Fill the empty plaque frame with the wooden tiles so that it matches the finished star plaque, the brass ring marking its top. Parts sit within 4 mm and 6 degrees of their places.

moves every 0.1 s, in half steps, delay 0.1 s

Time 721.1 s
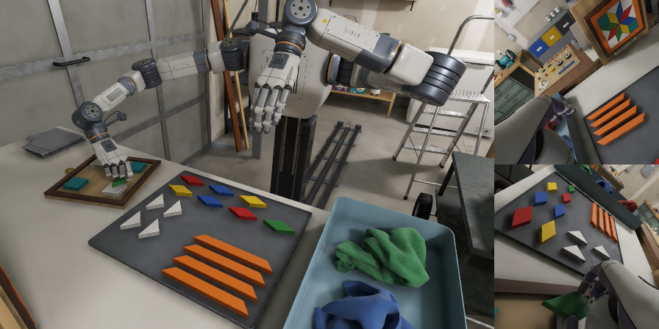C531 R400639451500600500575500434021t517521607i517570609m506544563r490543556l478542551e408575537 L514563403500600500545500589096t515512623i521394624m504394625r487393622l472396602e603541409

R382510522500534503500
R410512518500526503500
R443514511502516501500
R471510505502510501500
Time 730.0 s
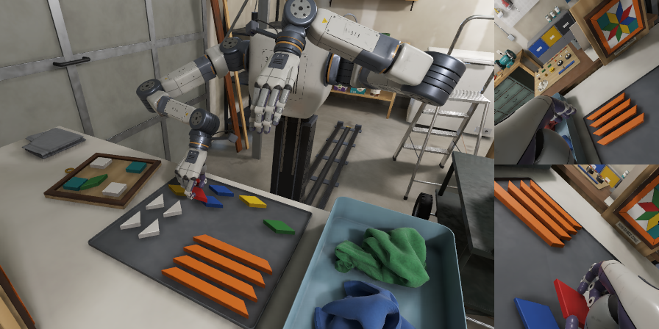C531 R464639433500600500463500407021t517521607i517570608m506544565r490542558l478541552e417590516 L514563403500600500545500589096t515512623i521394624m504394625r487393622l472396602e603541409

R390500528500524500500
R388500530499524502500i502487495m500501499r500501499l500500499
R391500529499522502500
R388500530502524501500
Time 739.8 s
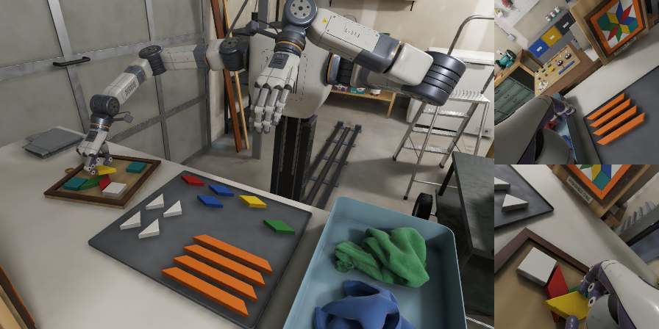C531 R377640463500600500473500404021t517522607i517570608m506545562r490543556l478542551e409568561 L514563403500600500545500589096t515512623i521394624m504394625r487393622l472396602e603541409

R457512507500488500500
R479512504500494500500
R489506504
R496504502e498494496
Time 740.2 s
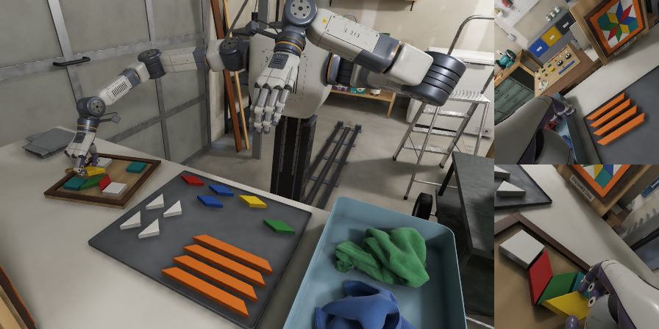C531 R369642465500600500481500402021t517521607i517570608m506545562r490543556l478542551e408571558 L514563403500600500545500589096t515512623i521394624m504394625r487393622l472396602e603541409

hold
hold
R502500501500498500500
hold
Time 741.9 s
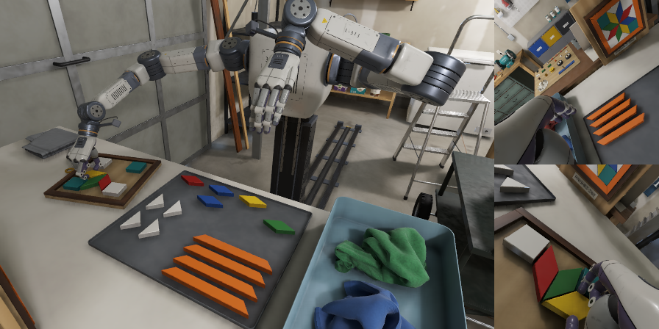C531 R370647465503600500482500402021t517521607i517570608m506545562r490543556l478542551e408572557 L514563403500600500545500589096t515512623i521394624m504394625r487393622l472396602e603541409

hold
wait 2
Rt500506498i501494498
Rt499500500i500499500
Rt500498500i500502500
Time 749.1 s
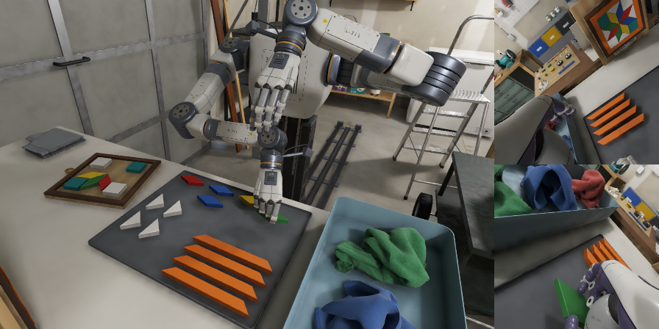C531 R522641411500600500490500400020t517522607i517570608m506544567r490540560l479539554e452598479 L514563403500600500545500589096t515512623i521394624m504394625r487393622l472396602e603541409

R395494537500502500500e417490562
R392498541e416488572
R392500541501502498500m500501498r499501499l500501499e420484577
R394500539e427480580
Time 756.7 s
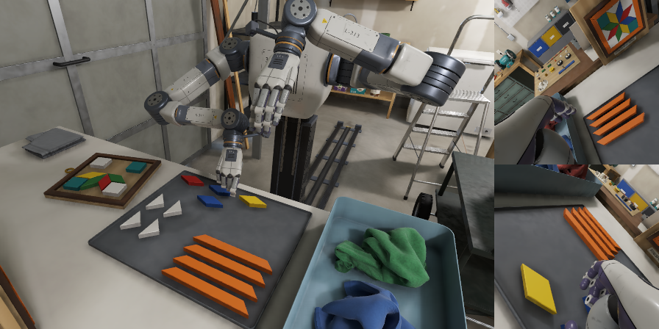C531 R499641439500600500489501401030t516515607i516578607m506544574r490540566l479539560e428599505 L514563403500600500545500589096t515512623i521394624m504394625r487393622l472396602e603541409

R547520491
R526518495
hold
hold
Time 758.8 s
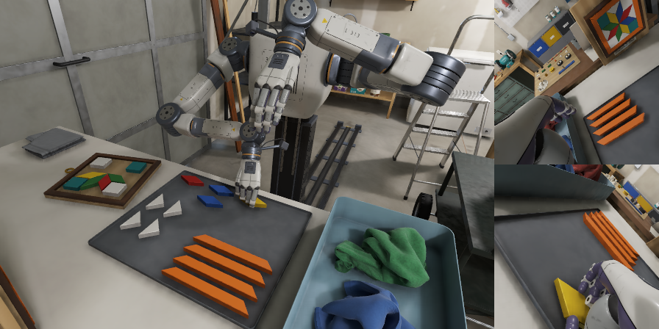C531 R510650437500600500490500400021t517522607i517570607m506544573r490540564l479539558e438606499 L514563403500600500545500589096t515512623i521394624m504394625r487393622l472396602e603541409

R494472501500498500500t500507498m500500497r500500497
R484458505500496500500i501491497m500500497l500501498e478474498
R463454512500494500500t500508497i502490496m500500497r500501498l500501498e461466515
R439464516500490500500e441462540
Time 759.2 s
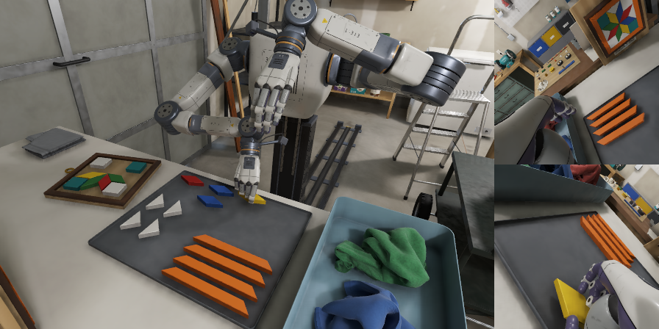C531 R509645437500600500491500400020t517522607i517570608m506544569r490540561l479539555e436604498 L514563403500600500545500589096t515512623i521394624m504394625r487393622l472396602e603541409

R419478523501486498500t500510497i502489496m500500497r500501498l500501498e427456568
R402488528501482498500e420450590
R393494531500482500500t500511496i501488495m500500497r500501498e425446604
R390498531500482500500e434442611
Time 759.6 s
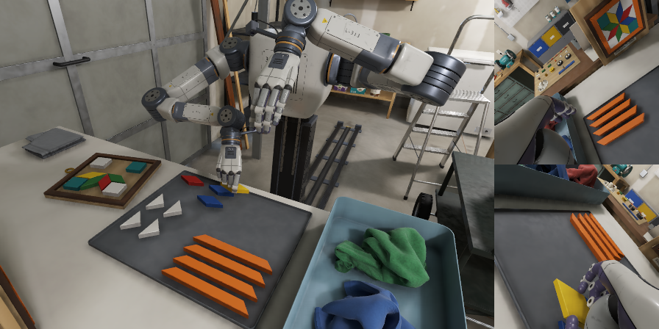C531 R493639442500600500501500400020t517522607i517570608m506544565r490541559l479541553e422594511 L514563403500600500546500589096t515512623i521394624m504394625r487393622l472396602e603541409

R391498532500482500500i502488495m500501498r499501498l500501499e448440609
R393500531500482500500e459440605
R393500531500482500500
R391500529500480500500
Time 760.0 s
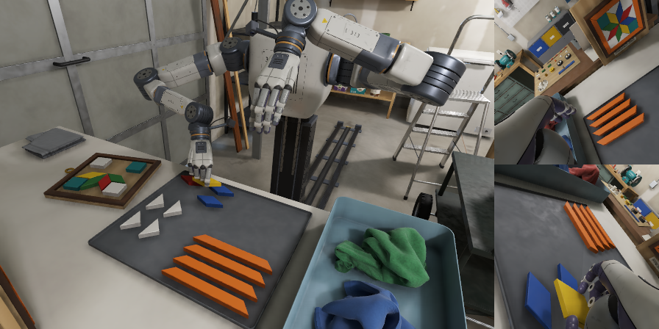C531 R470639449500600500515500401021t517522607i517570608m506545563r490542557l478542552e410582534 L514563403500600500546500589096t515512623i521394624m504394625r487393622l472396602e604541409

R390500531500480500500
R390500531500482500500
R391500529500482500500
R391500529500482500500
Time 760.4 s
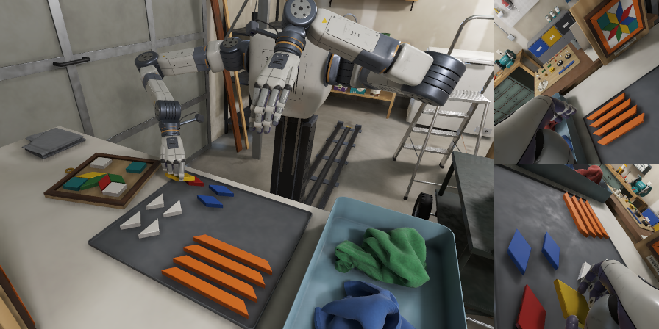C531 R447639456500600500528500404021t517522607i517570608m506545563r490542557l478542552e407571552 L514563403500600500545500589096t515512623i521394624m504394625r487393622l472396602e603541409

R393500531500480500500
R393500531500480500500
R393502531500480500500
R393504531500480500500
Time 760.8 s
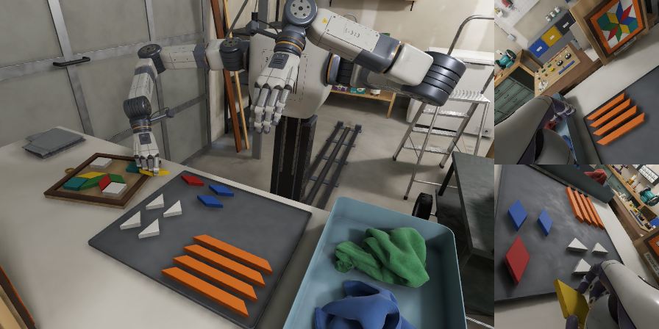C531 R424639462500600500541500409021t517522607i517570608m506545563r490542557l478542552e408566561 L514563403500600500545500589096t515512623i521394624m504394625r487393622l472396602e603541409

R399506528500482500500
R409510526502484501500
R431512520502486501500
R456512511e499504489
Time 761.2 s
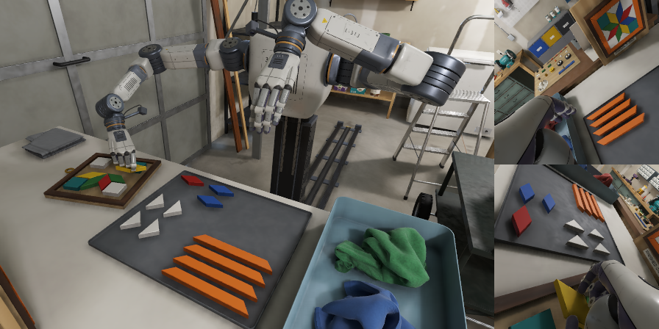C531 R402640469500600500552500415021t517522607i517570608m506545563r490542557l478542552e408567562 L514563403500600500545500589096t515512623i521394624m504394625r487393622l472396602e603541409

R477512507500496500500e497498490
R489506504
hold
hold
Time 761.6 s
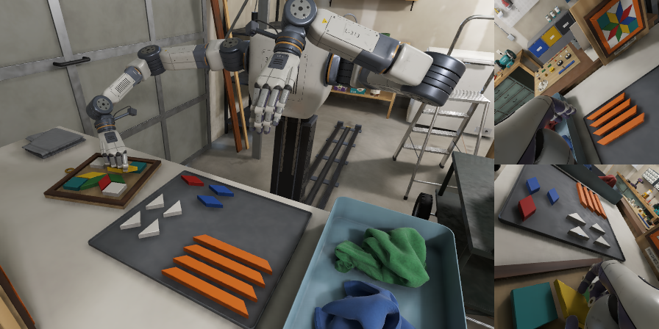C531 R396642471500600500556500417021t517522607i517570608m506545563r490542557l478542552e408567560 L514563403500600500545500589096t515512623i521394624m504394625r487393622l472396602e603541409

hold
R497504500504502498500
R495506504504504495500
R496510502502504497500
R497512500501502498500
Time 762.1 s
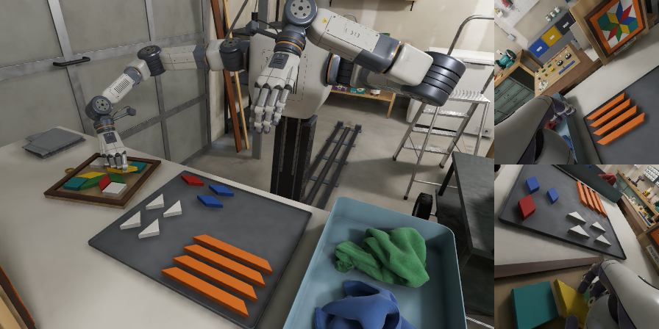C531 R395643471502600502555500416021t517522607i517570608m506545563r490542557l478542552e408568559 L514563403500600500545500589096t515512623i521394624m504394625r487393622l472396602e603541409

R500518500
R500522500
R498518499
R500508497
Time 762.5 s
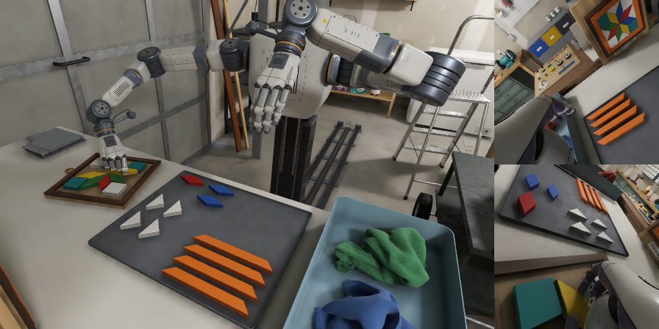C531 R395646471503600502554500416021t517522607i517570608m506545563r490542557l478542552e408569558 L514563403500600500545500589096t515512623i521394624m504394625r487393622l472396602e603541409

R501502496
hold
hold
hold
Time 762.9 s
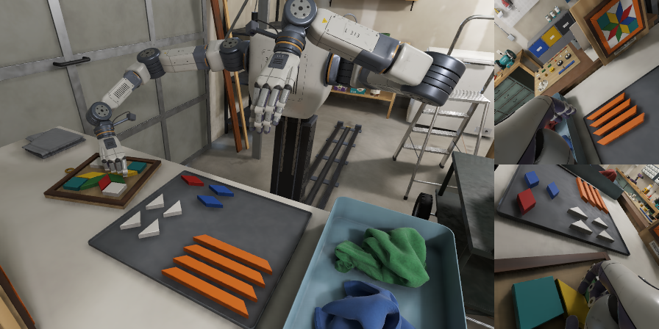C531 R395648470503600502554500416021t517522607i517570608m506545563r490542557l478542552e408570557 L514563403500600500545500589096t515512623i521394624m504394625r487393622l472396602e603541409

hold
Rt500506498i501494498
Rt501500500i500499500
Rt500498500i500502500
Rt499495500i499505500
Rt498493501i499509500m500499503r500500502l500499501
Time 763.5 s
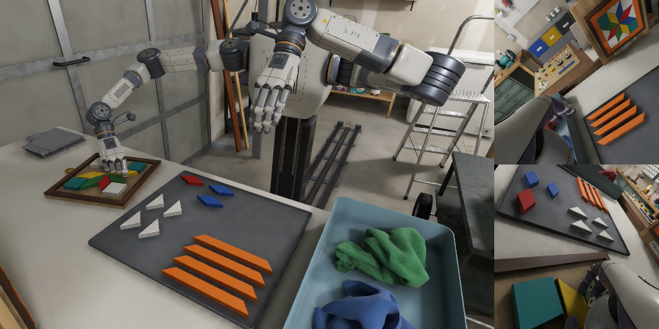C531 R395648470503600502554500416022t517521607i517571608m506545563r490542557l478542552e408570557 L514563403500600500545500589096t515512623i521394624m504394625r487393622l472396602e603541409

Rt499496500i499506500m500499507r500499504
Rm500498507l501497504
Ri500501499m500500506r501497504
R500496500m500500505r501498504l501499505
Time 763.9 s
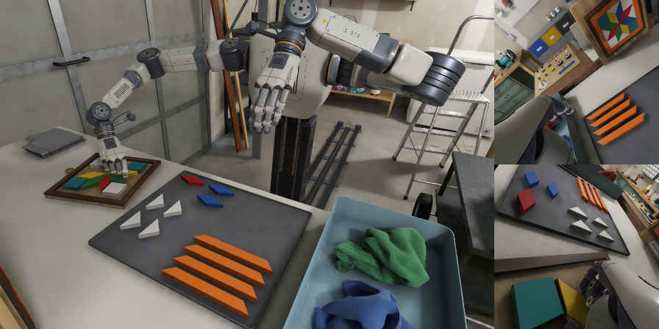C531 R395648470503600502554500416030t516515607i516578608m506543570r490541560l478540554e408570557 L514563403500600500545500589096t515512623i521394624m504394625r487393622l472396602e603541409

R500488500
R506478499500496500500r500500502l500500503
R518472496500490500500r499500502
R540476491500478500500
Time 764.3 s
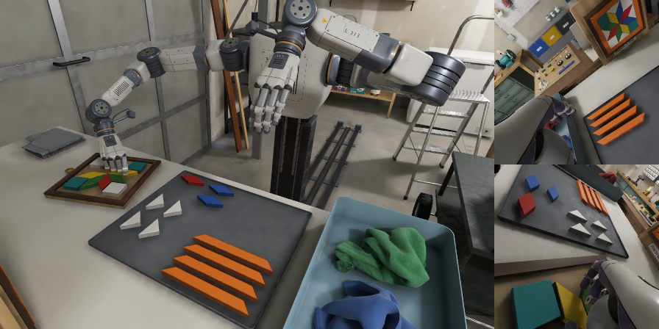C531 R396644470503600502556500417030t516515607i516578607m506543574r491539564l479539558e408569557 L514563403500600500545500589096t515512623i521394624m504394625r487393622l472396602e603541409

R567482486500464500500r500501501l500500501
R592488480499450502500r500501501
R608492475499442502500
R618496475500436500500e498514448
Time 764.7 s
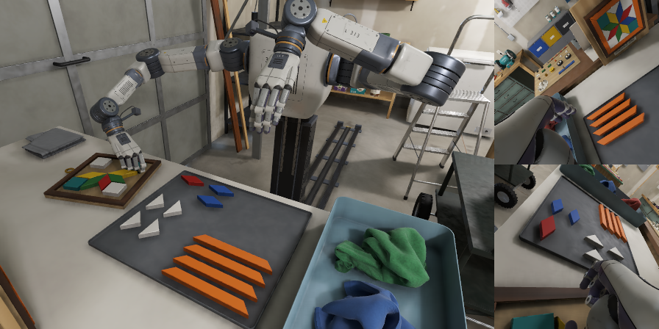C531 R411641467501600502578500437030t516515607i516578607m506543574r490540566l478539560e407569555 L514563403500600500545500589096t515512623i521394624m504394625r487393622l472396602e603541409

R620498476500436500500e499514436
R621500475500434500500e502518426
R621502475498434499500e507522417
R621500475498436499500e512520410
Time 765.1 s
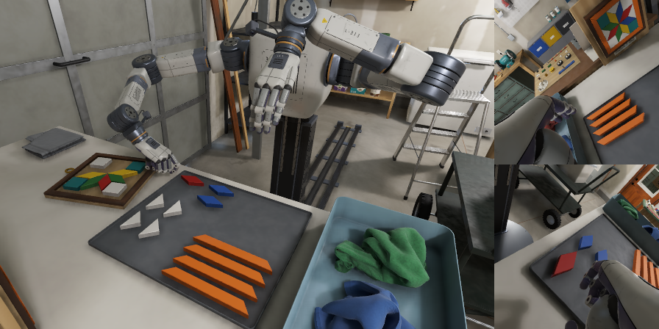C531 R437641461500600502598501480030t516515607i516578607m506543574r490540566l478539560e407573542 L514563403500600500545500589096t515512623i521394624m504394625r487393622l472396602e603541409

R621498475500436500500
R621502475500434500500
R619504474498436499500
R612510476498440499500
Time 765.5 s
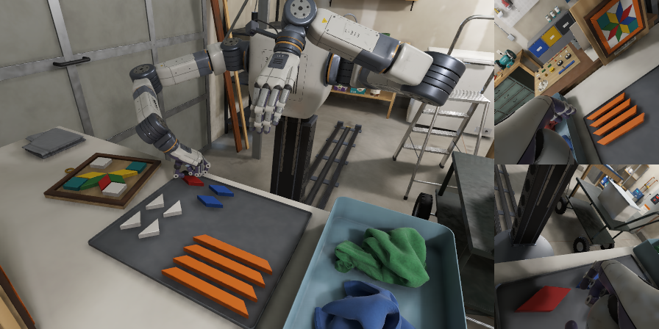C531 R462641456499600501596501528030t516515607i516578607m506543574r490540566l478539560e411578522 L514563403500600500545500589096t515512623i521394624m504394625r487393622l472396602e603541409

R602514480500446500500e549518404
R581518484500458500500e546512422
R554520489498472499500
R528516494500484497500
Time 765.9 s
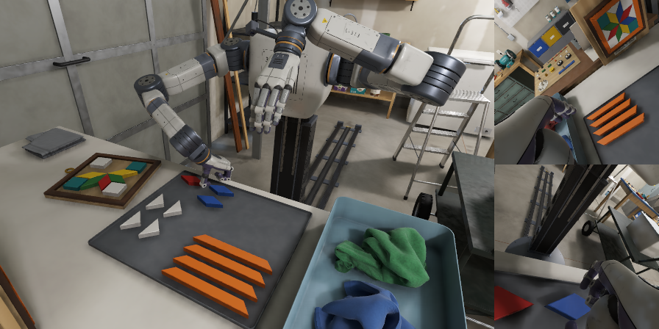C531 R482644451499600500580501560030t516515607i516578607m506543574r490540566l478539560e421582502 L514563403500600500545500589096t515512623i521394624m504394625r487393622l472396602e603541409

hold
hold
hold
hold
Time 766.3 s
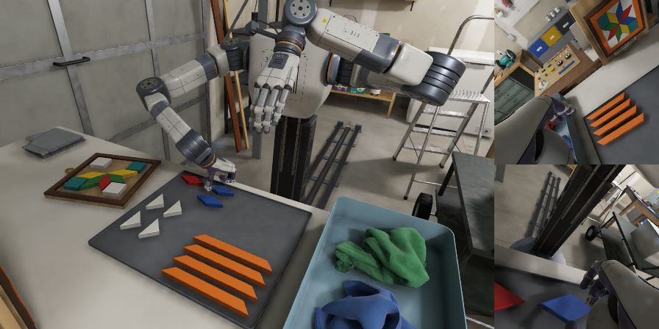C531 R484645451500600500577500564030t516515607i516578607m506543574r490540566l478539560e424583498 L514563403500600500546500589096t515512623i521394624m504394625r487393622l472396602e603541409

R500512500
R500524500500500503500
R500524500
R500518500
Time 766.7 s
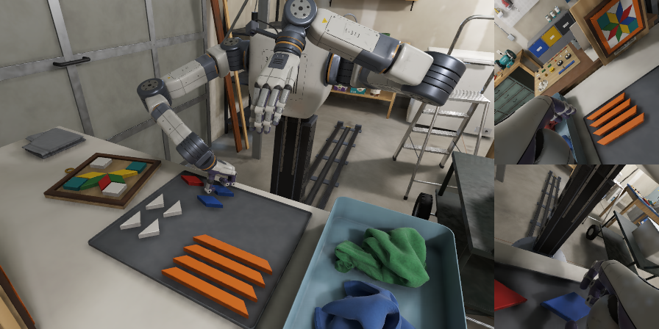C531 R484649451499600500577500564030t516515607i516578607m506543574r490540566l478539560e424584498 L514563403500600500545500589096t515512623i521394624m504394625r487393622l472396602e603541409

hold
hold
hold
Rt501511499i501488500
hold
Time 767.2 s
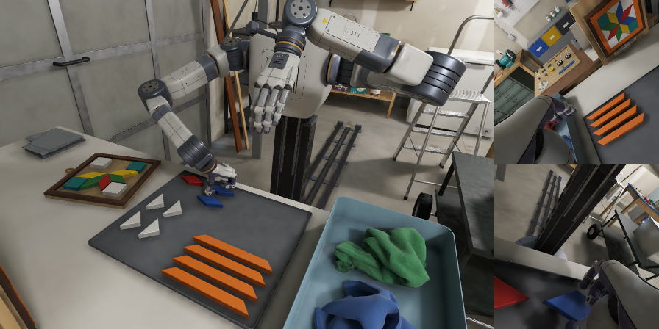C531 R484650451499600500577501564030t516515607i516578607m506543574r490540566l478539560e425585498 L514563403500600500545500589096t515512623i521394624m504394625r487393622l472396602e603541409

Ri501489500
Rt500500499i500500499
Rt500502498i501498498m500500498r500500498l501501498
Rt500503498i501496498m500500497r500500497
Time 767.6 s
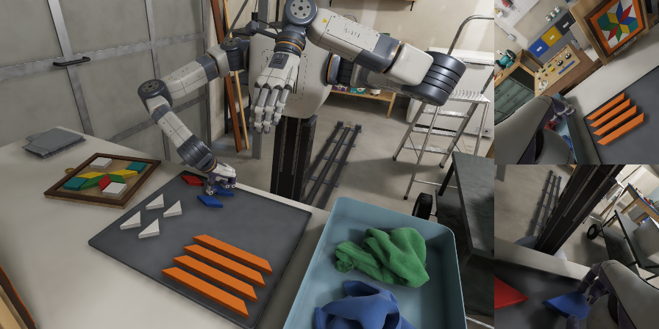C531 R484650451499600500577501564020t517522607i517570608m506543574r490540566l478539560e425585498 L514563403500600500545500589096t515512623i521394624m504394625r487393622l472396602e603541409

R500496500t500505499i501495499m500500497l501500497
R500488500t500506499i500494499m500500497r500500497l500500498
R494474501498502499500t500507498i501493498m500500497r500500497l500500498
R481458505498510499500t500508498i501492497m500500497l500500498
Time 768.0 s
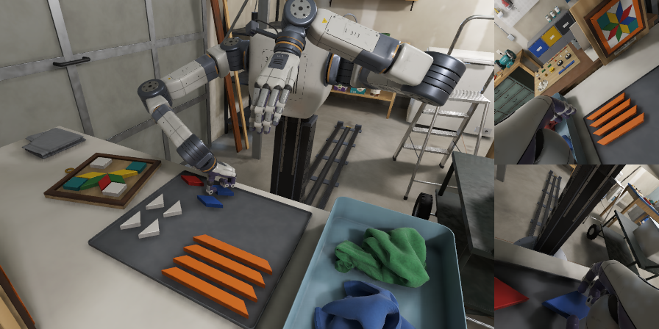C531 R484649451499600500577501564020t517522607i517571608m506544570r490540563l479539557e424585498 L514563403500600500545500589096t515512623i521394624m504394625r487393622l472396602e603541409

R457454512500522500500i502491497m500500497r500501498l500501498
R428464520501536498500t501509497r500501498l500501498e452470569
R402478528501548498500t501510497i501490496m500501498r500501498l500501498e445470597
R385486534500558500500e448474616
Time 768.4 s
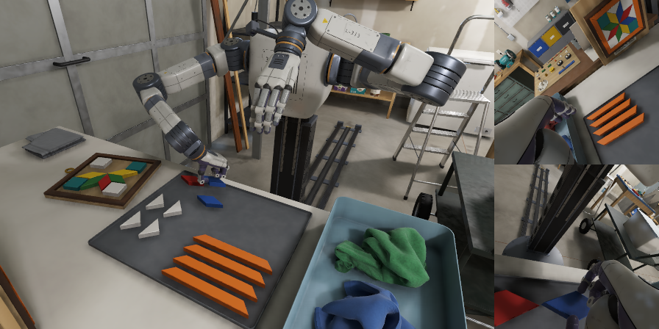C531 R475641453500600500586500551020t517522607i517570608m506544567r490541560l478540554e417580507 L514563403500600500545500589096t515512623i521394624m504394625r487393622l472396602e603541409

R377494538500562500500t501512496i501489495m500501498r500501498l500501498e458478622
R372498537500564500500e470478621
R375500537500564500500e480474614
R372500537500566500500i502488495m500500498r499501499l500500499e489474603
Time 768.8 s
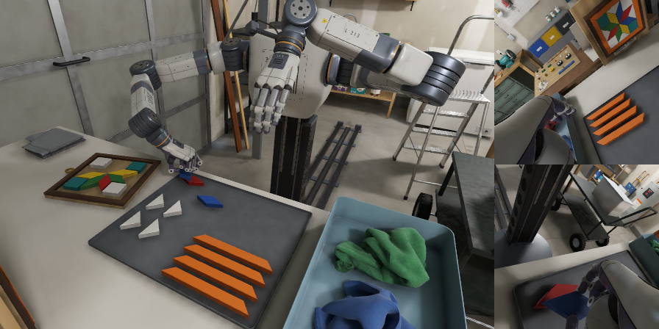C531 R450639461500600500600500509021t517522607i517570608m506545565r490542558l478542552e408575532 L514563403500600500546500589096t515512623i521394624m504394625r487393622l472396602e603541409

R373500536500564500500e496474590
R371500536500564500500e500474581
R375502537500562500500e504478569
R375504537500564500500e506480561
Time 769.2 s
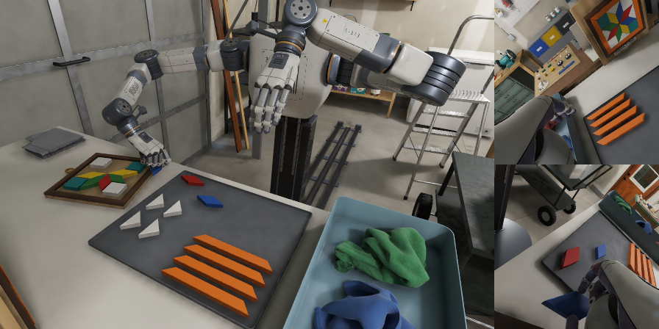C531 R423639469500600500592500462021t517522607i517570608m506545563r490542557l478542551e407569552 L514563403500600500545500589096t515512623i521394624m504394625r487393622l472396602e603541409

R382506535500562500500e506480548
R391510532502554501500
R416512523500542503500
R448514515499526502500
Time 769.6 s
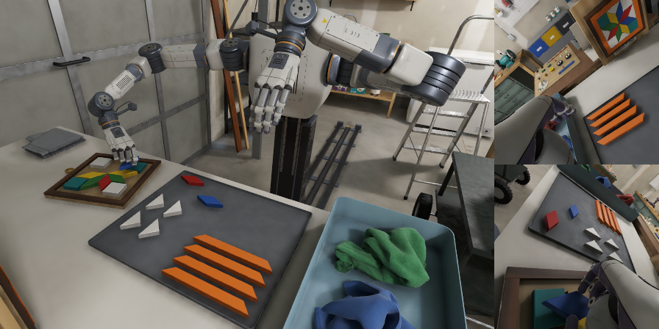C531 R397640477501600500567500426021t517522607i517570608m506545563r489542557l478542551e408566562 L514563403500600500545500589096t515512623i521394624m504394625r487393622l472396602e603541409

R474510508499514502500
R488506503
R496504502502502501500
R500502500
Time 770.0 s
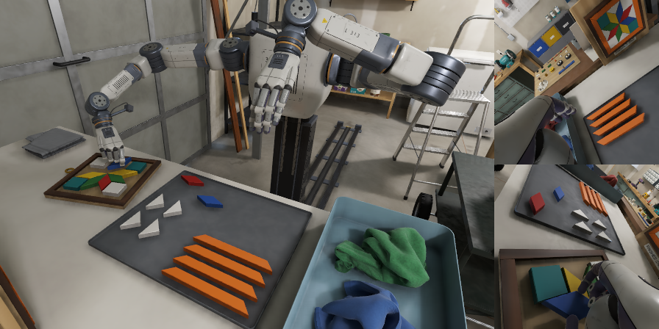C531 R390642479500600500556500417021t517522607i517570608m506545563r489542557l478542551e409566564 L514563403500600500545500589096t515512623i521394624m504394625r487393622l472396602e603541409

hold
hold
hold
R496502499501500496500
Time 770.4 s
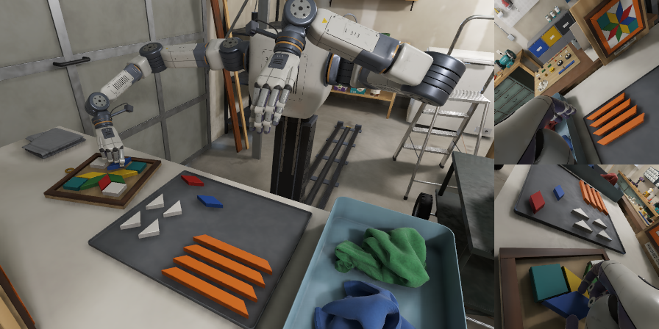C531 R390642479500600501556501417021t517522607i517570608m506545563r489542557l478542551e409566564 L514563403500600500545500589096t515512623i521394624m504394625r487393622l472396602e603541409

R494504498502500494500
R494508498
R498510499501500498500
R500514500
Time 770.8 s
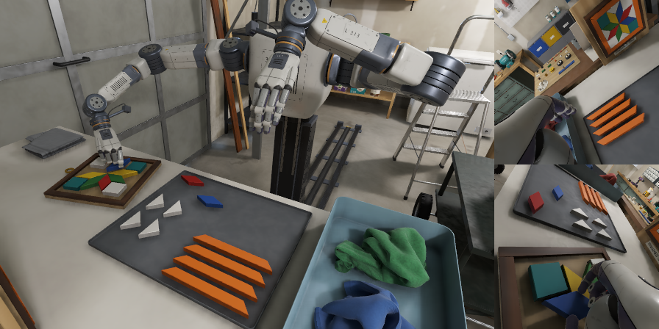C531 R389644479502600502556500417021t517522607i517570608m506545563r489542557l478542551e408567562 L514563403500600500545500589096t515512623i521394624m504394625r487393622l472396602e603541409

R500518500
R501512498
R500506497
R500502497
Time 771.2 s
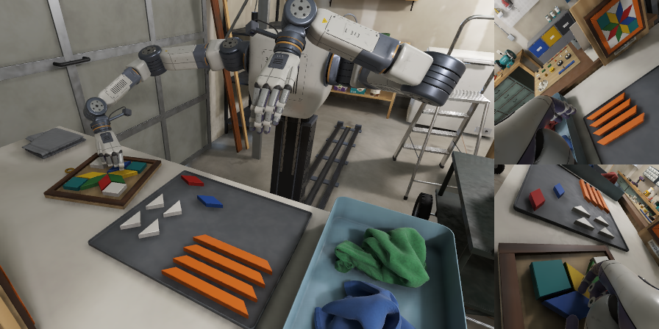C531 R389646479503600502556500417021t517522607i517570608m506545563r489542557l478542551e408568561 L514563403500600500545500589096t515512623i521394624m504394625r487393622l472396602e603541409

R501502498
hold
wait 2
Rt500506498i501494498
Rt501500500i500499500
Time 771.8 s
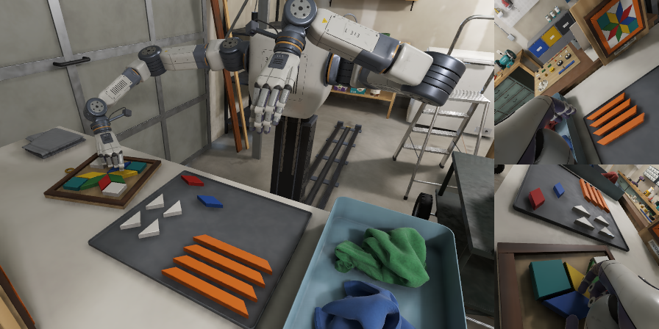C531 R389647478503600502556500417021t517522607i517570608m506545563r489542557l478542551e408568561 L514563403500600500545500589096t515512623i521394624m504394625r487393622l472396602e603541409

Rt500498500i500502500
Rt499495500i499505500
Rt498493500i499508499m500499503r500500502l500500501
Rt498496500i499506500m500499506r500499504l500500503
